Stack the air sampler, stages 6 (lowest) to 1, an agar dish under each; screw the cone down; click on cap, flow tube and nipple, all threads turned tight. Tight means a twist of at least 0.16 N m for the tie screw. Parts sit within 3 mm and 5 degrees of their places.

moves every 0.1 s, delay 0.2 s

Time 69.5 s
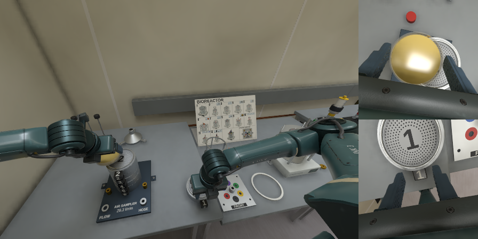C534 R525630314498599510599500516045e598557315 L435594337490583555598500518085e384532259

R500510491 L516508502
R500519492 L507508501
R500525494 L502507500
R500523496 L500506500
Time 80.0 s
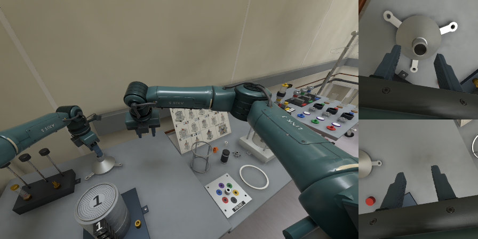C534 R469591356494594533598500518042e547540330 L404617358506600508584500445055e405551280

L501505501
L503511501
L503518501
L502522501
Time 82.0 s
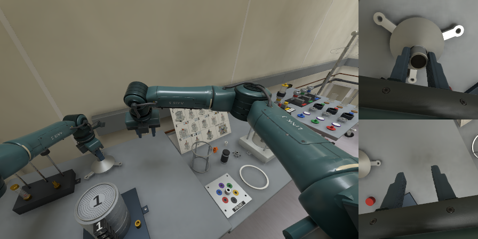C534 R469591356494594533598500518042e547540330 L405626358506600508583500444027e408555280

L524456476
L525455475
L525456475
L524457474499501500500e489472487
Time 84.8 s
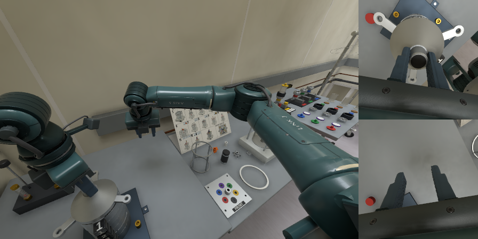C534 R469591356494594533598500518042e547540330 L445581296506600508582500442027e379525251

hold
hold
L500500500500500500500
hold
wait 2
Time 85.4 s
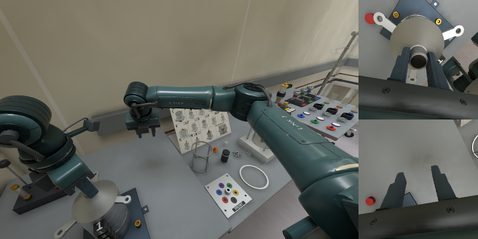C534 R469591356494594533598500518042e547540330 L445582296506599509582500443027e379526250

L500500500500500500521
hold
hold
hold
hold
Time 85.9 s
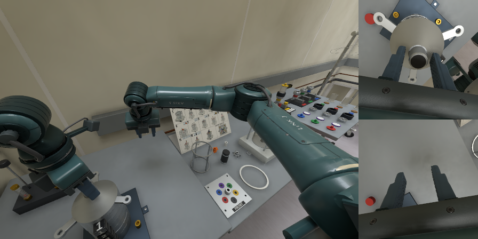C534 R469591356494594533598500518042e547540330 L445582296506599509582500443046e379526250

hold
R503500501 L500497500
R509500503 L500489500
R517500506 L498480504499500500497
R526500509 L494474514499498500500
R529500511 L488477526499497500500
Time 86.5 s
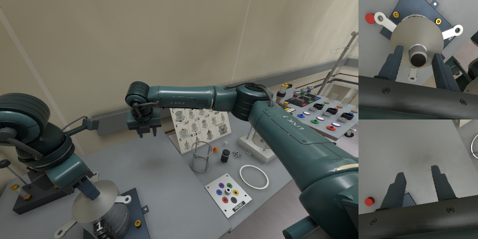C534 R471591356494594533598500518042e549540330 L445580296506599509582500443048e379525250

R524500509 L482490539499496501500
R514500505 L477503546499495501500
R506500503 L473508548499494501500e509504516
L469509546499494501500e509504515
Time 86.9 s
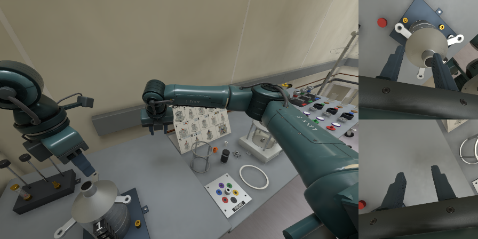C534 R481591360493594533598500518042e559541331 L440571307506600507584499446045e381523253

L464509540499494501500e507505512
L458510532499494501500
L452510523500493501500
L447511514500493501500
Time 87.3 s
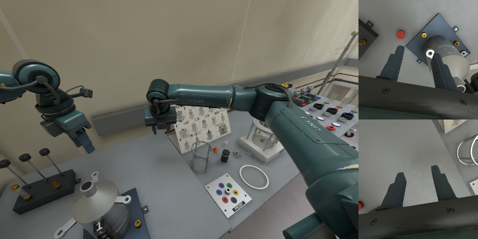C534 R483591361494594533598500518042e560541330 L427574326504600505589499454045e385525259

L446510505499494501500
L446510499499494501500
L446509495499494501500
L445509492499494501500
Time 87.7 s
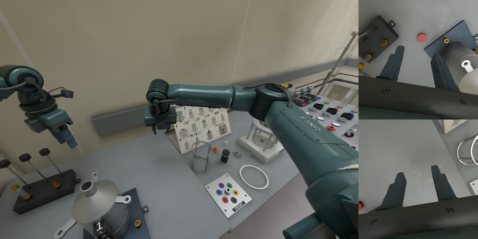C534 R483591361494594533598500518042e560541330 L405579332503600504593499462045e383529258

L446509492499495501500
L446509493499495501500
L447509493499494501500
L447509493499494501500
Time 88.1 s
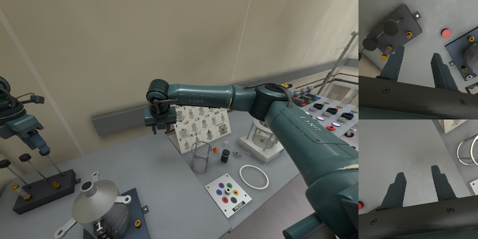C534 R483591361494594533598500518042e560541330 L381583329502600502596499470045e379532253

L449508493499495502500
L456507494499496502500
L468505496500497501500
L480503497
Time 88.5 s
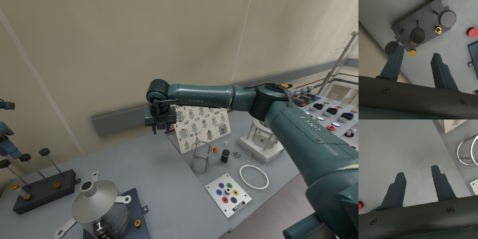C534 R483591361494594533598500518042e560541330 L359586326501600500598499479045e379535253

R500500499501500500500 L491502499500499501500
hold
hold
hold
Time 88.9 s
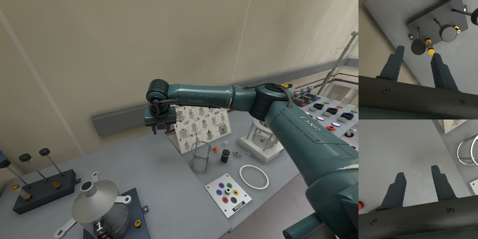C534 R483591361494594534598500518042e560541330 L349588324500600500598500482045e381536256

L500503501
L501508501499500499500
L501514501
L501517501
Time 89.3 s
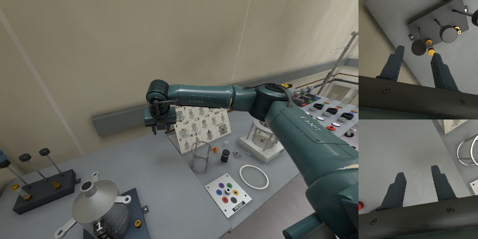C534 R483591360494594534598500518042e560541330 L349589324500600500598500482045e381536256

L500515500
L500510500
hold
hold
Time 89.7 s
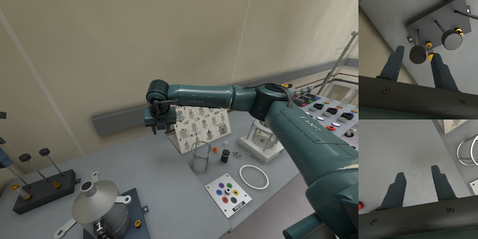C534 R483591360494594534598500518042e560540330 L349595324501600499598499482045e381539257

L500500500
hold
L500500500499500500469
hold
hold
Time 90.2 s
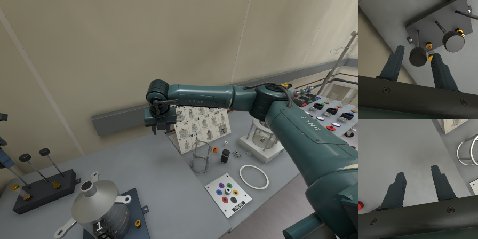C534 R483591360494594534598500518042e560541330 L349596325500600499598499482045e381540257

hold
hold
hold
L500498500
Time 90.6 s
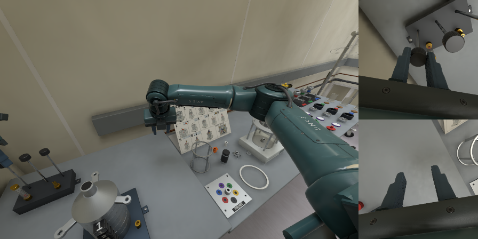C534 R483591360494594534598500518042e560541330 L349596325501600498598499482024e382540258

L500491500
L500480500
L501465500
L503454500
L513451498500498500500e500474493
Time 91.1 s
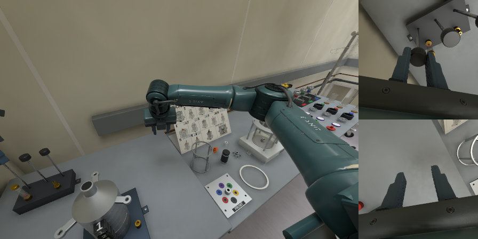C534 R483591360494594534598500518042e560541330 L349590324501600498598499482024e382538258

L524453496500496500500
R500500500 L532457494500495500500
L538461495500495500500
L542466496500495500500
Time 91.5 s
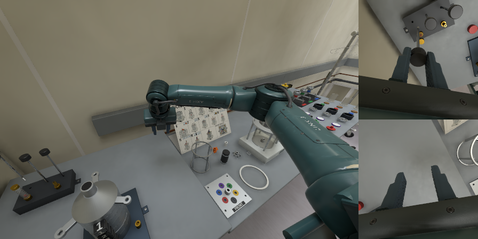C534 R483591360494594534598500518042e560541330 L356570323500600499599500485024e381528255

L546470497500494500500
L549478499500493500500
L552487502500494499500
L554496505499494499500e508491507
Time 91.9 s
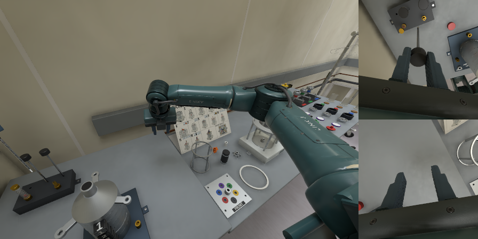C534 R483591361494594534598500518042e560541330 L375556322500600500600500494024e380521250

L554503507500494500500
L554508508500494500500
L553509507500494500500
L552503501500493500500
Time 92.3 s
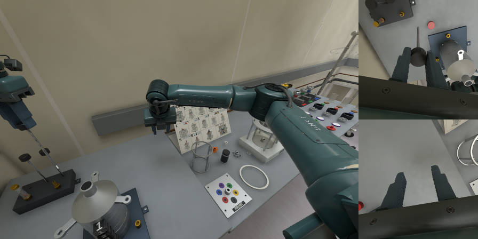C534 R483591360494594534598500518042e560540330 L398554324500600500600500503024e383517252

L552495495500493499500
L544483486500493499500
L532475481500493500500
L520476482500495500500
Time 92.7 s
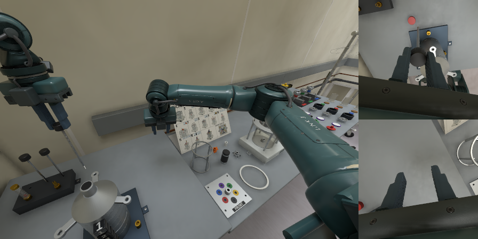C534 R483591360494594534598500518042e560540330 L423553323500600500599500514024e388514258

L510483487500497500500
L504491493
hold
hold
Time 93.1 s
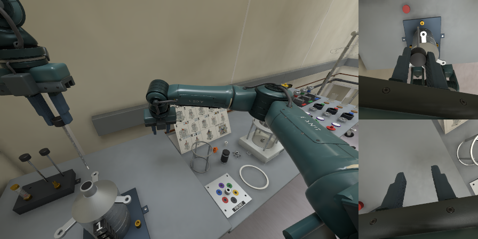C534 R483591361494594534598500518042e560540330 L429546317500600500598500519024e389511257

hold
L506500497
L512500494
L515502492501500500500
L514504492
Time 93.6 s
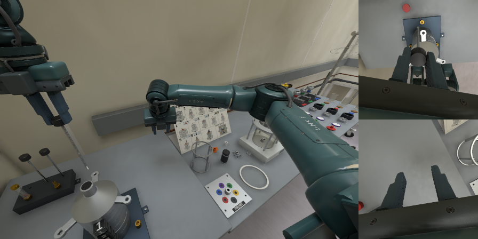C534 R483591360494594534598500518042e560540330 L430545317500600500598500519024e389510256

L508504495
L503504499
L500504500
L499503500
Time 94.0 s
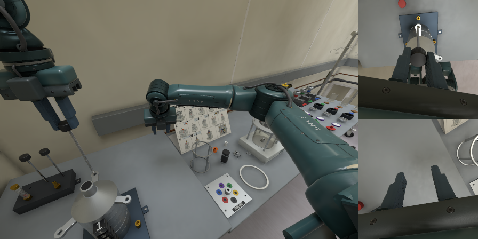C534 R483591361494594534598500518042e560540330 L435547314500600501598500519024e389510256

hold
hold
hold
L500506500
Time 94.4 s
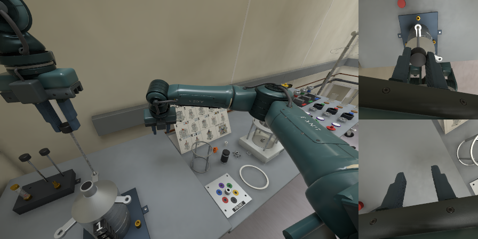C534 R483591361494594534598500518042e560540330 L435548314500600501598500519024e389510256

L500514500
L500526500e496507500
L500536500
L500545499
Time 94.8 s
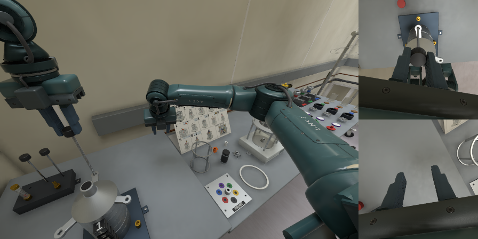C534 R483591361494594534598500518042e560540330 L435552314500600501598500519024e389512256

L501550499
L501551499
L500546499
L500535499
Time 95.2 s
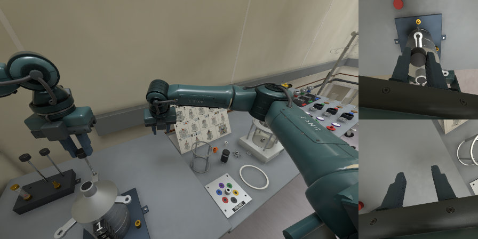C534 R483591360494594534598500518042e560541330 L435572314500600501598500519024e386519257

L500523500
L500511500
hold
hold
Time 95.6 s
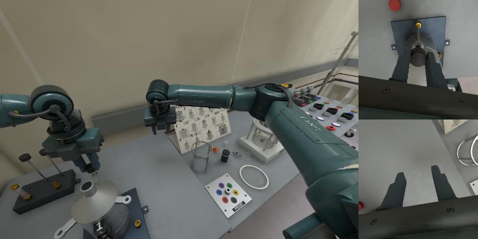C534 R483591361494594534598500518042e560541330 L435586314500600501598500519024e384526258

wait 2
L500502501
L500504501
L500506501
L500507501
L500507501
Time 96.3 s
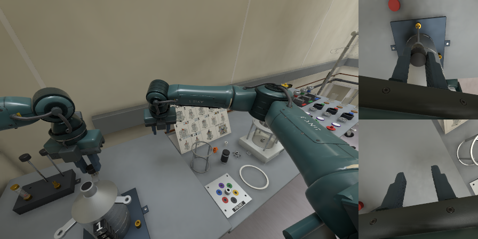C534 R483591361494594534598500518042e560541330 L435587314500600501598500519024e384526259

L501507500
L500506500e501499501
L500505500
hold
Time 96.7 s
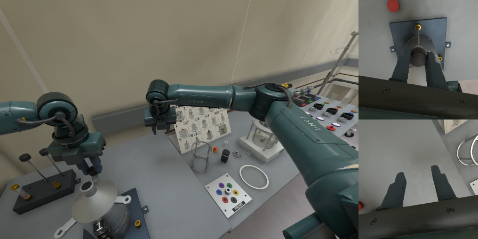C534 R483591361494594534598500518042e560541330 L435590315500600501598500519024e384528259

hold
hold
L501503500500524500500
L501501500500548500500
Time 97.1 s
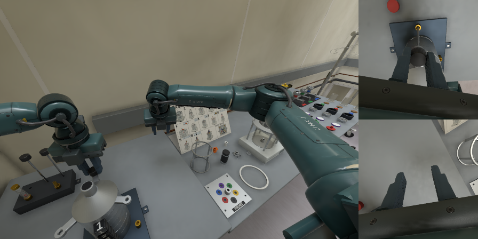C534 R483591361494594534598500518042e560541331 L435590315500600501598500519024e384527259

L501501500500558500500
L501501500500559500500e500503501
L501501500500559500500
L501501500499559500500
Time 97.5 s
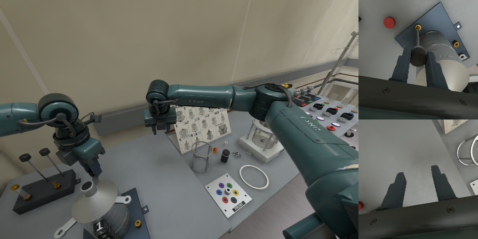C534 R483591361494594534598500518042e560541330 L435590315499600501589501455024e384529259

L501501500499558500500
L501501499500559500500e500501500
L501501499500559500500
L501501499499558500500
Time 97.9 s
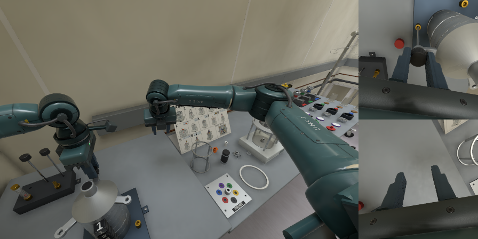C534 R483591361494594534598500518042e560541330 L435590315498600501524501403024e384531260

L501501500499559500500
L501501500499558500500
L501501500499558500500e500503501
L500501500499558500500
